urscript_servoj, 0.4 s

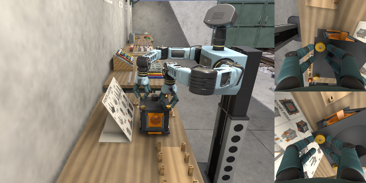R joints 90 16 -91 84 -90 85 93, 492 2 197, 4 7 -100, -90 43 0, 28, tips 19 -22 131, 19 22 131, -19 20 130, -19 -20 130. L joints 101 50 -101 133 94 -78 -93, 339 116 198, 0 -8 -100, 100 9 -1, 29, tips 18 23 131, 19 -23 131, -19 -21 131, -19 21 131. Torso joints 737. Base. Camera 492 1059 676, 2 -92 -39, -100 -2 0
servoj([1.5768, 0.2824, -1.5806, 1.4720, -1.5755, 1.4854, 1.6311]) # right
rq_move(191) # right
set_thumb([0.019, -0.022, 0.131]) # right
set_index([0.019, 0.022, 0.131]) # right
set_middle([-0.019, 0.020, 0.130]) # right
set_ring([-0.019, -0.020, 0.130]) # right
servoj([1.7703, 0.8752, -1.7685, 2.3209, 1.6410, -1.3700, -1.6189]) # left
rq_move(188) # left
set_thumb([0.018, 0.023, 0.131]) # left
set_index([0.019, -0.023, 0.131]) # left
set_middle([-0.019, -0.021, 0.131]) # left
set_ring([-0.019, 0.021, 0.131]) # left
set_torso([0.737])
set_base([0.000, 0.000, 0.0000])

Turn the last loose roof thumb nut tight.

servoj([1.5588, 0.2858, -1.5612, 1.4763, -1.5202, 1.5339, 0.5329]) # right
rq_move(190) # right
set_thumb([0.018, -0.022, 0.131]) # right
set_index([0.019, 0.022, 0.132]) # right
set_middle([-0.019, 0.023, 0.131]) # right
set_ring([-0.019, -0.022, 0.131]) # right
servoj([1.7974, 0.8688, -1.7969, 2.3224, 1.5702, -1.3959, -0.5055]) # left
set_middle([-0.019, -0.022, 0.131]) # left
set_base([0.000, 0.000, -0.0004])
